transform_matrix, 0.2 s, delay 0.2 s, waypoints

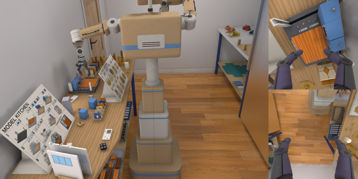R 395 -120 397, 0 0 -100, 0 100 0, 126, tips 0 -74 146, 0 74 147. L 165 631 126, 0 0 -100, 32 95 0, 60, tips 0 38 146, 0 -38 146. Base. Camera -1624 -19 959, 87 10 -49, 7 -100 -7
right matrix: -1.000 0.002 -0.005 0.395 0.002 1.000 -0.003 -0.120 0.005 -0.003 -1.000 0.397; gripper: 0.126; thumb: 0.000 -0.074 0.146; index: 0.000 0.074 0.147
left matrix: -0.948 0.320 -0.003 0.165 0.320 0.948 -0.001 0.631 0.003 -0.002 -1.000 0.126; gripper: 0.060; thumb: 0.000 0.038 0.146; index: 0.000 -0.038 0.146
base: 0.000 0.000 0.000

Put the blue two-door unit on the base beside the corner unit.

right matrix: -1.000 0.000 -0.001 0.391 0.000 1.000 -0.002 -0.120 0.001 -0.002 -1.000 0.399
left matrix: -0.949 0.316 -0.004 0.162 0.316 0.949 0.002 0.630 0.004 0.000 -1.000 0.127; thumb: 0.000 0.039 0.146
base: -0.088 0.000 -0.002
